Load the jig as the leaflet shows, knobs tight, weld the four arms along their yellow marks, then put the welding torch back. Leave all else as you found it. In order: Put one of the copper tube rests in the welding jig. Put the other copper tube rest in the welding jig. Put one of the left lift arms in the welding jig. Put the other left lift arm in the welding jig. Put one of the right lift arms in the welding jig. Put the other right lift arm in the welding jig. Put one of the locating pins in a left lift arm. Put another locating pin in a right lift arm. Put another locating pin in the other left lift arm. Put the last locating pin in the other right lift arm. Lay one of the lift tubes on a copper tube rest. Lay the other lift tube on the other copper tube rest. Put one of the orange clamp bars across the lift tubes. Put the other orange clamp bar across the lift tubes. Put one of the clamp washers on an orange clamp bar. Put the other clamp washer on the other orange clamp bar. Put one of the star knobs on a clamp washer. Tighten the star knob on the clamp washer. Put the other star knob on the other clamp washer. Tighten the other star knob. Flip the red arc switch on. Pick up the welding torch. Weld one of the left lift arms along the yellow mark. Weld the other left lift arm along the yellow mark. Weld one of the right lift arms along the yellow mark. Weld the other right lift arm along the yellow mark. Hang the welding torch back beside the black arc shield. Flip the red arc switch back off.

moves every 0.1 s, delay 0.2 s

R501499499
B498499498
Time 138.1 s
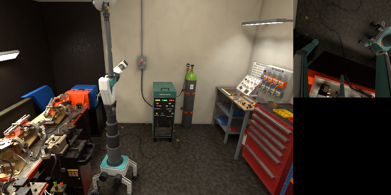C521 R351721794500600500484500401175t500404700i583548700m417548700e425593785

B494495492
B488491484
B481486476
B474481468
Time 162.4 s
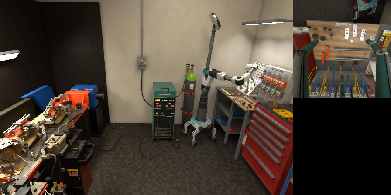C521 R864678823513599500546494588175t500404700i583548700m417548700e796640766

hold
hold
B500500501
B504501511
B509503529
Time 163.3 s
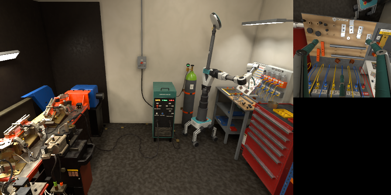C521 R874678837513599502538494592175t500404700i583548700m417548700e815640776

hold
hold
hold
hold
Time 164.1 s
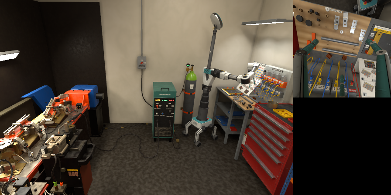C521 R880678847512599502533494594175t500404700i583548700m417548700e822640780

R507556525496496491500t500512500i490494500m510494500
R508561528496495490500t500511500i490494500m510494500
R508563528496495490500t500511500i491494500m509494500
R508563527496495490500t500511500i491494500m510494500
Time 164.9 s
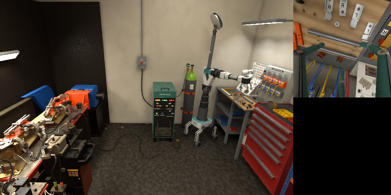C521 R887710860529596495525497597130t500429700i562536700m438536700e829642784

R542527513497497492500t500511500i490494500m510494500
R554513506498498495500t500511500i490494500m510494500e521502516
R563504501t500511500i490494500m510494500e520499516
R564499500t500512500i490494500m510494500
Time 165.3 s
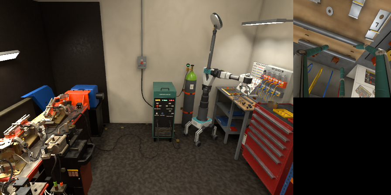C521 R897723866538592492520500598099t500444700i549528700m452528700e837644790

R547499500t500512500i490494500m510494500
R526498500t500512500i490494500m510494500
Rt500512500i489494500m511494500
Rt500505499i494497499m506497499
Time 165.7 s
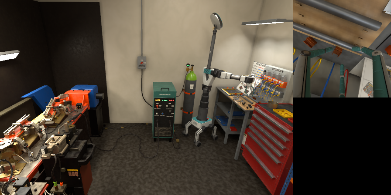C521 R916724866538592492519500598068t500461700i536521700m465521700e843643796

Rt500517495i480488494m520488494
Rt500502500i497498500m502498500
Rt500510498i488493497m512493497
Rt500493503i507504503m492505503
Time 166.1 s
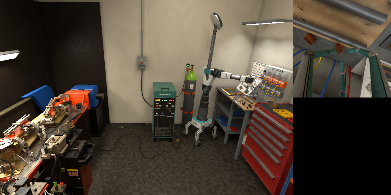C521 R917724865539592492519500598040t500473698i523513698m477513698e843643796

Rt500494502m494504502
Ri508505502
hold
Rt500494500i497498500m503498500
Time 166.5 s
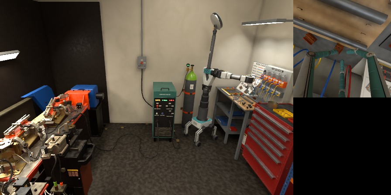C521 R917724865539592492519500598043t500471700i524514699m476514699e843643796

Rt500484500i489493501m511493501
Rt500484500i489494501m511493501
Rt500488500i489494500m511494500
hold
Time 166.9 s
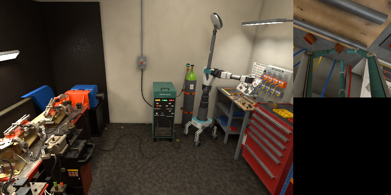C521 R917724865539592492519500598042t500459700i518510700m482510700e843643796

hold
hold
hold
hold
hold
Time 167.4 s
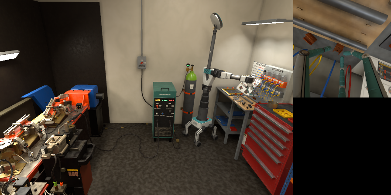C521 R917724865539592492519500598035t500451700i510506700m490506700e843643796

R512512500498500500500
R524524500497500500500
R525533500
R517531501498499500500
R506520500
hold
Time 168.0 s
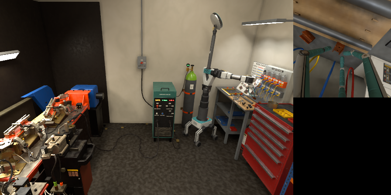C521 R924732865539592490519503598035t500451700i510506700m490506700e848646800

R499502501500500499500
R499500501
hold
hold
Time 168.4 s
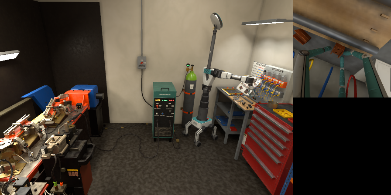C521 R925735865539591489519503598035t500451700i510506700m490506700e848647801

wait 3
R499498500
hold
hold
Rt500505500i495497500m505497500
hold
Rt500505500i495497500m505497500
Rt500505500i496498500m504498500
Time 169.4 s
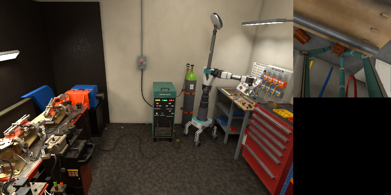C521 R925736865539591489519503598029t500454700i507504700m493504700e848647801

Rt500501499i497499499m503499499
Rt500506499i491495496m509495496
Rt500515497i481490490m519489490
Rt500523495i472485484m528485484
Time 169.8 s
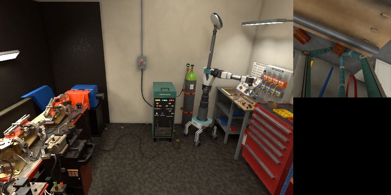C521 R925736865539591489519503598023t500457700i505502700m495502700e848647801

hold
Rt500522496i471485485m529484485
Rt500522496
hold
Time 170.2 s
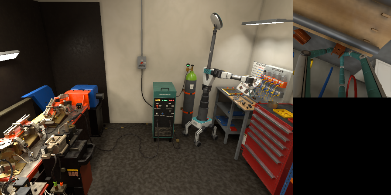C521 R925736865539591489519503598019t500460699i504501699m496501699e848647801

hold
R497489500
R495480500
R493473501
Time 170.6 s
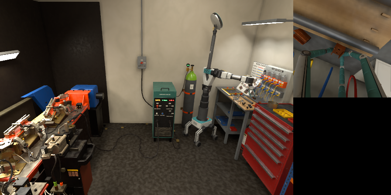C521 R925736865539591490519503598019t500460699i504501699m497502700e848647801

R491471501
R488474501
R484477500
R479482501
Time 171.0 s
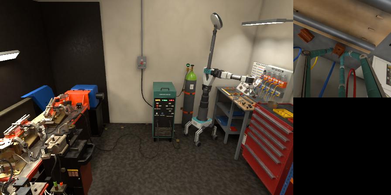C521 R923728865540591490519503598019t500460699i504502699m497502700e846645799

R475486501
R472490501
R470492501
R469492501
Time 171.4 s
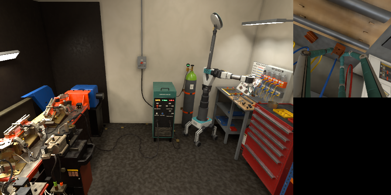C521 R918724865540591490519503598019t500460699i504502699m497502700e844644797

R469492501
R469492501
R470493501
R470493501
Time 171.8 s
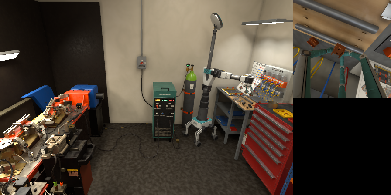C521 R908721865540591490519503598019t500460699i504502699m497502700e840643793

R469493501
R469493501
R470492501
R474490503498497501500
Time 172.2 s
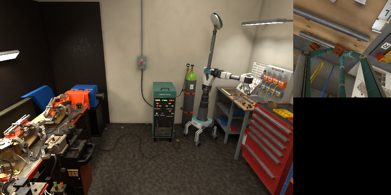C521 R899720865540591490519503598019t500460699i504502699m497502700e837643790

R480487507496493502500
R488484512489480505500
R495483518482467508500e521494518
R500486523477457511500e529492527
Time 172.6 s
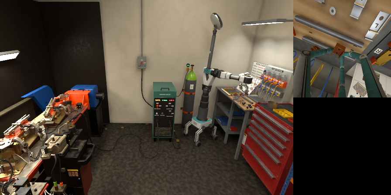C521 R892718866539591489516504599019t500460699i504502699m497502700e836643790

R503489527475452512500
R504493529475451513500
R504496530475450514500
R505497531476450515500
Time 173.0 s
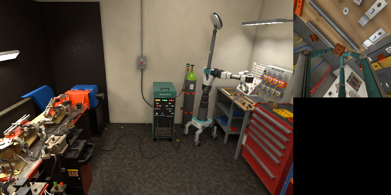C521 R891713873535592484468527591019t500460699i504502700m497502700e847640800

R505498531477450516500
R505498531478450517500
R505498531479450517500e524493540
R504498531479450518500e522492539
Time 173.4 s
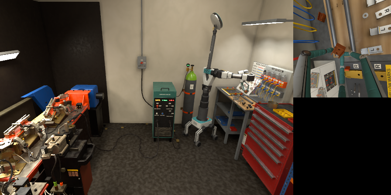C521 R893713882529593478422537551019t500461699i504502700m497502700e857639813

R504498531480450519500e520491540
R504497531481450520500
R504498530482450521500
R505498531483450521500
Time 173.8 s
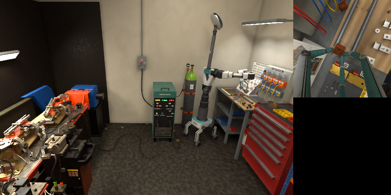C521 R894713890525593472404526502019t500461699i504502700m497502700e863637823

R505498531483450522500
R505498531484450523500
R504498531484450524500
R504498531485450525500e508492543
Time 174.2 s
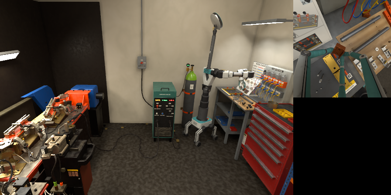C521 R896713900519592465419495442019t500460699i504502700m497502700e869635841

R504498531486451525500e506485546
R505498531487451526500e504486544
R505498531488452527500e503490546
R505498530488452528500e501488547
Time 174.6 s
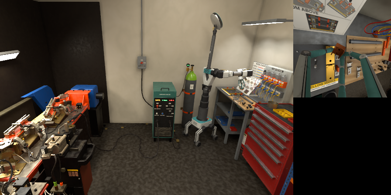C521 R898713910514590459466465413019t500460699i504502699m497502700e872632855

R505499530489452529500e499493547
R505497531490452530500e498498547
R504499531491452531500
R504500530491453532500e494499549
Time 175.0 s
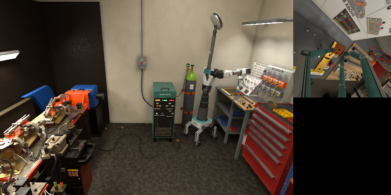C521 R900713919509588453526452416019t500460699i504502699m497502700e872629871

R505499530492453532500e492499551
R504499530492454532500e490504550
R504502529493454533500e489512548
R504507527494458532500
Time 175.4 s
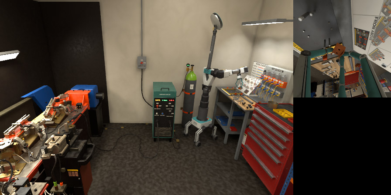C521 R901713928504585447578464448019t500460699i504502700m497502700e869629886

R504510525495463529500
R503513523497474520500
R501517521
R502519519
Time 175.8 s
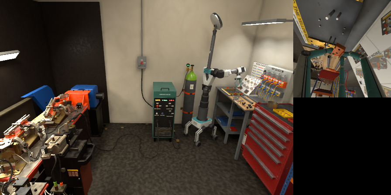C521 R903715936499582443599494490019t500460699i504502700m497502700e866635901

R501520518
R500513513i471484484
R499507507
hold
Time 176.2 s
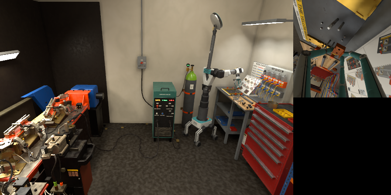C521 R904722942499581442600500498019t500460699i504502700m497502700e862641909

hold
hold
hold
hold
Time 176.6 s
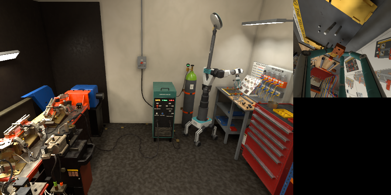C521 R904723944500581442600500499019t500460699i504502700m497502700e862641910

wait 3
R496505499
R495513499501500499500
R494520499502500499500
R494521499503500499500
R496518499
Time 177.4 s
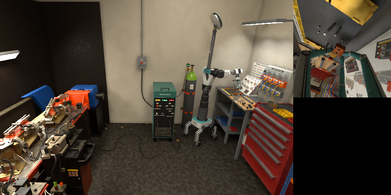C521 R903726943500582442600499499019t500460699i504502700m497502700e862643909

R497514500
R498508500
hold
R498501500
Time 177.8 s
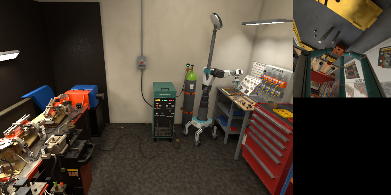C521 R903732943500583444600499499019t500460699i504502700m497502700e863645907

hold
hold
R497501500
hold
hold
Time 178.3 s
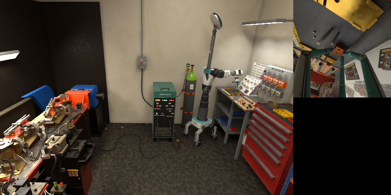C521 R903732943500583444600499499019t500461699i504502699m497502700e863645908

hold
R498500499
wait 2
R499501499
R499501500
hold
R499501501500500499500
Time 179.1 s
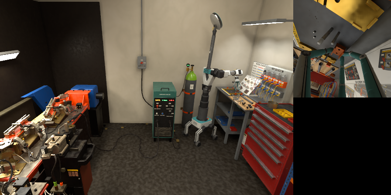C521 R903732943500583444600499499019t500460699i504502699m497502700e863645907

hold
hold
R498500501
hold
R497500501
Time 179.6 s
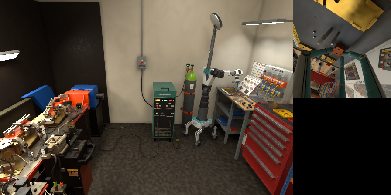C521 R902732943501583444600498499019t500460699i503502699m496502700e863645908

hold
R497501500
R498501500
Rm529484484
R499501500
hold
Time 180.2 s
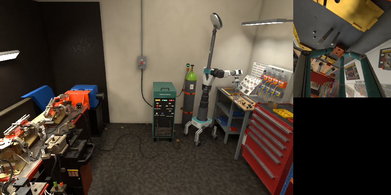C521 R902732943501583444600498499019t500461699i503502699m496502700e863645907

hold
hold
R497501500
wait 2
R497500499
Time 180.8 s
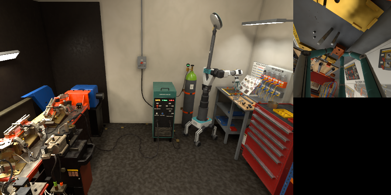C521 R902732943501583444600498499019t500461699i503502699m496502700e863645907

R498500498
R499501498
hold
R501501499
R501501500
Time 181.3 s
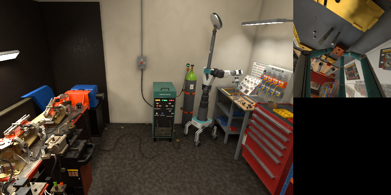C521 R902732943501583444600498499019t500460699i503502699m496502700e863645907

R501501501
hold
R499499503
R497497503
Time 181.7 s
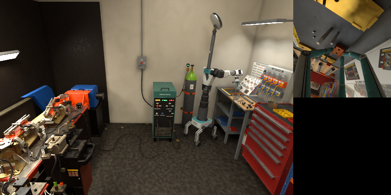C521 R903733943501583444600498498019t500460699i504502699m497502700e863646907

R496497503
hold
R495497501
hold
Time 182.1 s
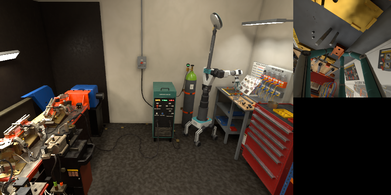C521 R903733943501583444600498499019t500461699i503502699m496502700e862646908

R496498500
R497498500
R498498500
hold
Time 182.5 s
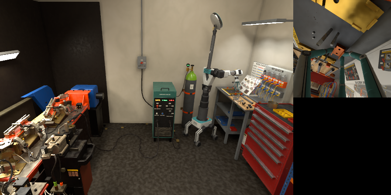C521 R902733943501583444600498499019t500461699i503502700m496502700e863645907

R498498500
hold
hold
R498501500
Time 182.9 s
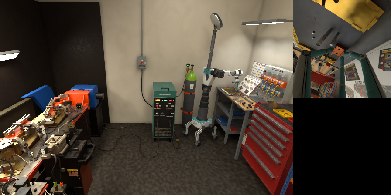C521 R903733943501583444600498499019t500461699i503502700m497502700e863645907

R498505500
hold
hold
hold
